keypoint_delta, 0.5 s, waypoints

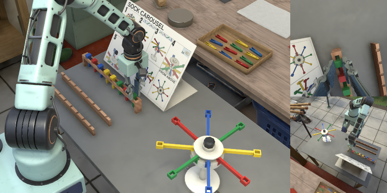R -38 1066 1079, 0 100 -1, -77 -1 -64, 20. Base. Camera 1152, 0 71 70, 100 0 0

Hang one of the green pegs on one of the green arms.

R506378482482500487515500510 B500500500
